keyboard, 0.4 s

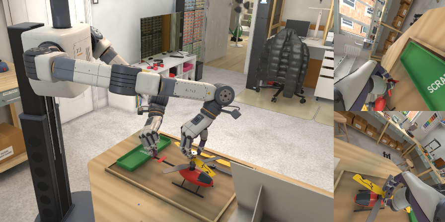R 108 558 856, 0 100 0, -88 0 -48, 20, tips 15 28 124, 24 62 126, 7 64 125, -10 40 66, -21 39 60. L -31 627 958, 33 86 -38, 60 11 79, 0, tips 17 -41 124, 18 -53 126, 6 -45 63, -10 -43 56, -22 -42 51. Base. Camera 1521, 1 42 91, 100 -3 0

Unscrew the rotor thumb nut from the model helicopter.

R> s1 q23 x16 thumb 1 4 -1 index 0 -1 0 middle -1 -2 -1 ring 0 0 -5 little 1 0 -3
